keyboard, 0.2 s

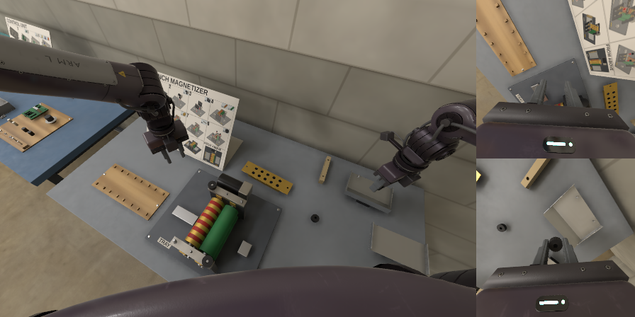R 445 549 291, 0 100 0, 92 0 38, 26. L -206 509 378, -1 100 0, 85 0 53, 36. Base. Camera 1511, 0 81 59, 100 0 0

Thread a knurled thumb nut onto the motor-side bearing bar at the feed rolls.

R> a42 r12 s6 q8 x3
